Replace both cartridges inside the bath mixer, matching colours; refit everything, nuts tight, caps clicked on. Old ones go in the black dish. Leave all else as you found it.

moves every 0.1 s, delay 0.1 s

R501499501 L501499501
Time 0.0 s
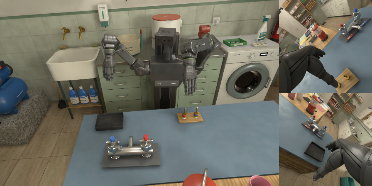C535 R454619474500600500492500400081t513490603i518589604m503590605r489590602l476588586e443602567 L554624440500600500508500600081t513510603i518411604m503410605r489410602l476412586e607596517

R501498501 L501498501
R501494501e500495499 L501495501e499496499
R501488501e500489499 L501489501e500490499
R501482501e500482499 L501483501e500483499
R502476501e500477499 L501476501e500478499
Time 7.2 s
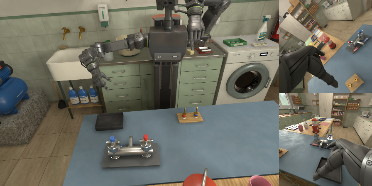C535 R461627450559581504510497401061t513489603i513589604m505536563r491534556l482532550e423608540 L554566439500600500508500600060t513511603i513412604m505464563r491467556l482467550e608538517

R610504464489469528500e542474422
R595499474488472529500e545466435
R578497482488476529500e543461448
R561496488489480527500e539463461
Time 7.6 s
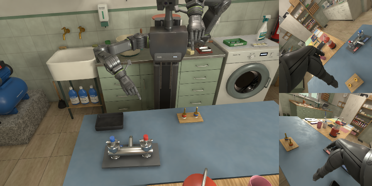C535 R493629439533594510543495410061t513489603i513589604m505536563r491534556l482532550e434602521 L554565439500600500508500600060t513511603i513412604m505464563r491467556l482467550e608538517

R545495491490485523500e534468471
R531495494492489517500e526475481
R518496497495493511500
hold
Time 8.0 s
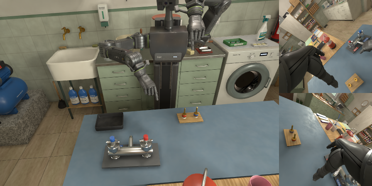C535 R510629434503600502562500421061t513489603i513589604m505536563r491534556l482532550e447589509 L554565439500600500508500600060t513511603i513412604m505464563r491467556l482467550e607538517

hold
R501499501499500500500
hold
R501499501
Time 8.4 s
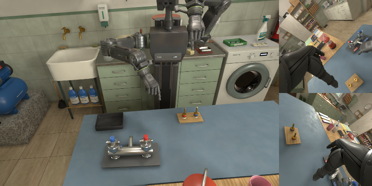C535 R511628434500600500563500423061t513489603i513589604m505536563r491534556l482532550e447588508 L554565439500600500508500600060t513511603i513412604m505464563r491467556l482467550e607538517

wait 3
R500499502
hold
R501498502
hold
hold
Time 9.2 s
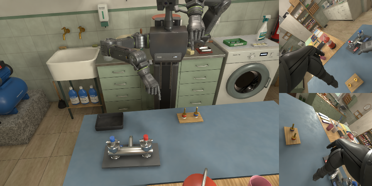C535 R511628434500600500563500422061t513489603i513589604m505536563r491534556l482532550e447588509 L554565439500600500508500600060t513511603i513412604m505464563r491467556l482467550e608538517

hold
Rt500503501i500493502 L501505499500503500500t500497501i500503501
R501499500500501500500t500508501i500488495 L501513496500507500500t500492501i500508499
R503499499t500510498i500485490 L501528490500512500500t500490498i500512493
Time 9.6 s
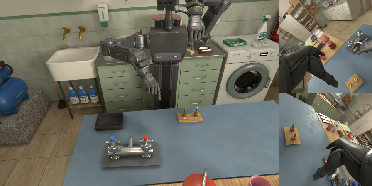C535 R511628434500600500563500422057t513491604i513585605m505536563r491534556l482532550e447588508 L554566439500600500510500600058t513509604i513414605m505464563r491467556l482467550e608538517

R504499497500502500500t500511492i500488486 L500541485500515500500t500489492i500512488
R506499495500502500500t500511487i501490491 L500553481500517501500t500489487i500510488
R506498494500503500500t500510489i500497497 L500559480500518501500t500490489i501509493
R507498494t500509493i500497499 L501562481500518501500t500491493i500503497
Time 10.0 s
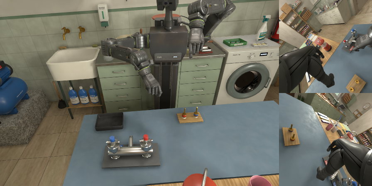C535 R512628433500600500561500421033t513506595i513567592m505536563r491534556l482532550e448588508 L554580434500600501526499596034t513494595i513431593m505464563r491467556l482467550e612543511

R507497494500502500500t500504497i500498500 L500563483499518500500t500496497i500503499
R507497494500502500500t500504499 L500564485499518500500t500496499
R506497495500502500500t500505499i500496499m500500499r500500499 L500564487499518500500t500496499i501504499m500500499r500500499l500500499e510535475
R505498495499503500500t500501500i500499500r501500500 L500561490500518501500t500499500i500501500r501500500e509535477
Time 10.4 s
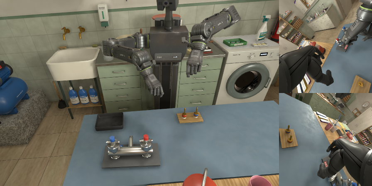C535 R515627430500600501559500419024t513514590i513564591m505537563r491534555l482532550e452587505 L554604427501600500548500588024t513486590i513436591m505464563r491467555l482467550e619557500

R504498496t500502500i500496499 L500557492500518501500t500497500i500504500r500500499e507534480
R503499497500502500500t500499500i500501500 L501549495500517501500t500501501i500499501r500500501e507534482
R502499499500502500500m500500501 L501540498499517500500t500501500m500500501l500500501
R502499500500502500500 L500528500499514500500
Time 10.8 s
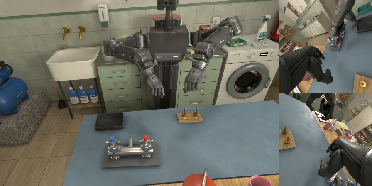C535 R516627429500600500557500418023t513515590i514563591m505536562r492534555l482532550e453587504 L554622424500600500565500576023t513485591i514437592m505464562r492467556l482467550e622567495

R502499500 L500518501500511500500
L500509501r500500499
hold
hold
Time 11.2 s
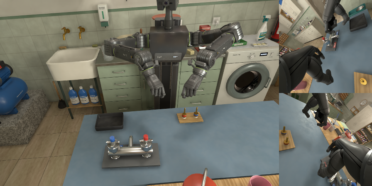C535 R516627428500600500556500417023t513515590i514564591m505536563r492534555l482532550e454587504 L554626424500600500572500569024t513486590i514436592m505464563r492467556l482467550e623572493

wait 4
L500498503
hold
hold
hold
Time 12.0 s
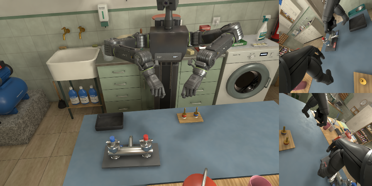C535 R516627428500600500556500417023t513515590i514564591m505536563r492534555l482532550e454587504 L554626425500600500572500569024t513486590i514436592m505464563r492467555l482467550e623572493

hold
B501498500
B506492502
B512483504
B519473507
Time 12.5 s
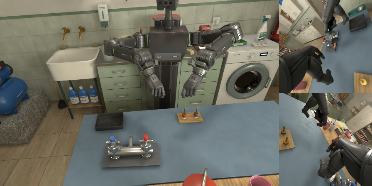C535 R515626427500600500557500418023t513515590i514564591m505536563r492534555l482532550e451587502 L553626423499600500572500570024t513486590i514436592m505464563r492467555l482467550e621572491

B525464508
R496500500 B530457510
B534451511
B538447513
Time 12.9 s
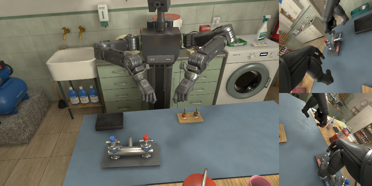C535 R503627417500600500558500419023t513515590i514564591m505536563r492534555l482532550e440587493 L541626414500600500570500571024t513486590i514436592m505464563r492467555l482467550e610572485

B540443513
B541442513
B541442513
B540444513
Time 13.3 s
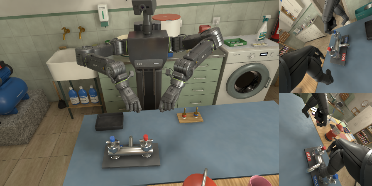C535 R482627399500600500562500421023t513515590i514564591m505536563r492534555l482532550e415587470 L520626397500600500567500574024t513486590i514436592m505464563r492467555l482467550e585572471

B538447513
B534452512
B530458510
B524465508
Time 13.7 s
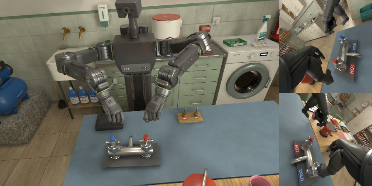C535 R468627385500600500564500423023t513515590i514564591m505536563r492534555l482532550e401587456 L506626385500600500565500576024t513486590i514436592m505464563r492467555l482467550e571572462

B519473506
B512483504
B505492502
hold
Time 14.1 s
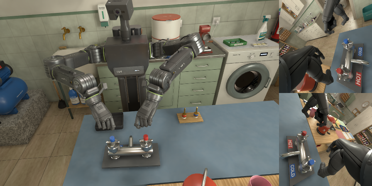C535 R461627378501600500565500424023t513515590i514564591m505536563r492534555l482532550e391587446 L499626378500600500564499577024t513486590i514436592m505464563r492467555l482467550e561572455

hold
hold
hold
hold
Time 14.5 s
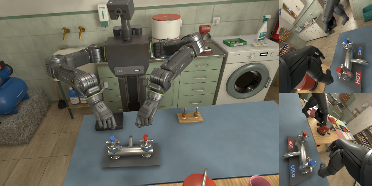C535 R462626379500600500565500424023t513515590i514564591m505536563r492534555l482532550e391587446 L500626379500600500563500577024t513486590i514436592m505464563r492467555l482467550e561572455

hold
hold
hold
R501502502 L501503502
